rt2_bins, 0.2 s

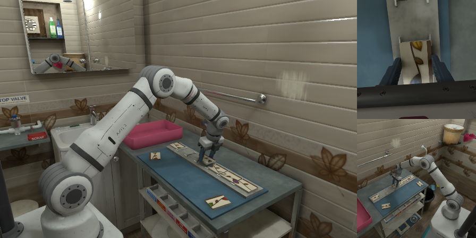R 708 45 54, 6 33 -94, 98 -19 0, 55. Camera -126 -623 560, 67 69 -28, 71 -70 -1

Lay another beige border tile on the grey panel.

0 128 128 127 128 128 128 150
